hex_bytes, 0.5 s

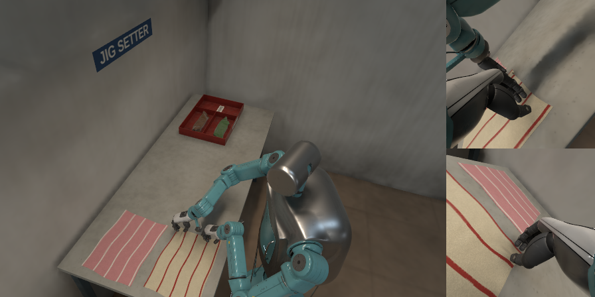R -126 1253 810, 0 100 0, -98 0 22, 18, tips 15 30 124, 21 63 125, 4 64 125. L 26 1255 759, -1 100 0, 87 1 -49, 18, tips 15 -30 125, 21 -63 126, 4 -63 126. Base. Camera 1292, 4 66 75, 100 -6 0

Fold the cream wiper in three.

800800800800800800B9A7FD7BD8008018378007FF83E800800800800800800800BA17FD8368008017BC8007FF7C2801800800800
